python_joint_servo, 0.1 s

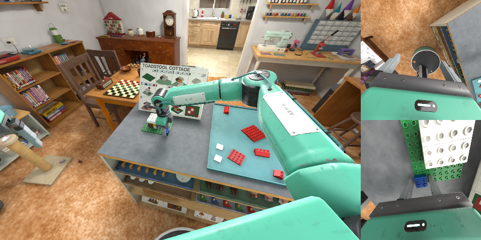R joints 93 18 -108 84 -85 74 0, 629 -44 27, -1 -1 -100, 90 -43 0, 43. L joints 111 77 -88 124 108 -106 73, 416 380 264, -1 0 -100, 39 -92 0, 110. Torso joints 625. Base. Camera 136 -16 561, 71 -16 -68, -22 -98 0
right.servo_j([1.628, 0.312, -1.887, 1.461, -1.483, 1.294, -0.003])
right.gripper.move(0.043)
left.servo_j([1.945, 1.348, -1.529, 2.172, 1.878, -1.858, 1.269])
left.gripper.move(0.110)
torso.move(0.625)
base.move(0.000, 0.000, 0.000)

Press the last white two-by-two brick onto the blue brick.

right.servo_j([1.635, 0.314, -1.882, 1.464, -1.478, 1.301, -0.003])
